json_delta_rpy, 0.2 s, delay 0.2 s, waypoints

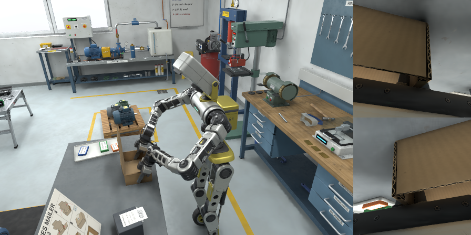R 498 -111 27, 50 -1 -87, 2 100 0, 9. L 500 119 26, 49 -1 -87, 2 100 0, 9. Base. Camera 517 1270 1007, -19 -87 -46, -97 23 -3

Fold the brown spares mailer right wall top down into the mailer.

{"right": {"position": {"x": 4.6, "y": -0.1, "z": -19.8}, "rotation": {"roll": 0.0, "pitch": 0.2, "yaw": 0.7}}, "left": {"position": {"x": 0.0, "y": -0.4, "z": -0.6}, "rotation": {"roll": -0.2, "pitch": -0.6, "yaw": -0.5}, "grip": 0.07}}
